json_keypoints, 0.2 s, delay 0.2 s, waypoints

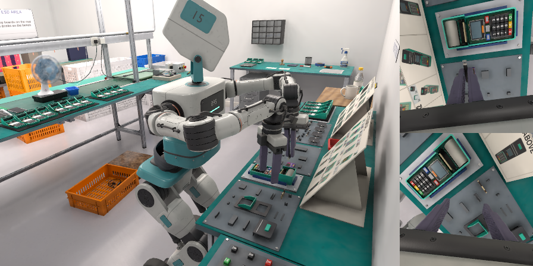R 428 -117 833, 0 0 -100, 69 -72 0, 80. L 458 84 831, 10 0 -100, -100 2 -10, 7. Base. Camera 659 -983 1361, -47 79 -39, 87 50 -3
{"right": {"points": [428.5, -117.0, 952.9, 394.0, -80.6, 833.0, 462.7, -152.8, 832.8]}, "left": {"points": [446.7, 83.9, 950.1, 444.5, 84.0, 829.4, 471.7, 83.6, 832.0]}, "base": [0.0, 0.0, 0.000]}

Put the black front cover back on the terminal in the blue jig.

{"right": {"points": [420.2, -158.6, 946.3, 397.2, -114.2, 826.3, 441.7, -203.3, 826.2]}, "left": {"points": [444.5, 3.5, 944.4, 442.7, 3.5, 823.7, 468.5, 3.1, 826.1]}}
